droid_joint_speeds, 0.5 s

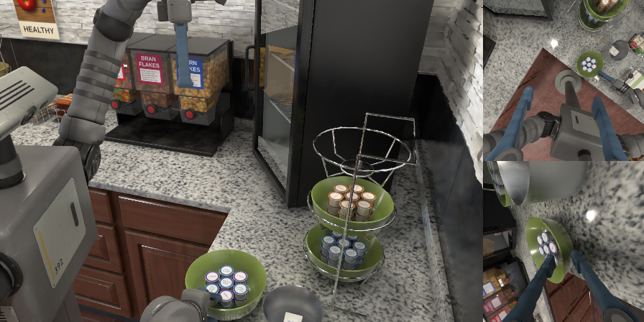R joints 99 54 -111 133 -109 34 88, 417 -35 76, 18 71 -68, -18 -66 -73, 35. L joints 166 34 -119 82 -107 164 163, 341 237 536, 0 0 -100, 21 -98 0, 124. Camera 503 -639 810, -3 87 -50, 100 3 0

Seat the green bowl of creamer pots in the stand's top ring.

[-0.05, -0.03, 0.01, -0.02, -0.08, -0.01, 0.06, 0.72, 0.00, 0.00, 0.00, 0.00, 0.00, 0.00, 0.00, 0.00]
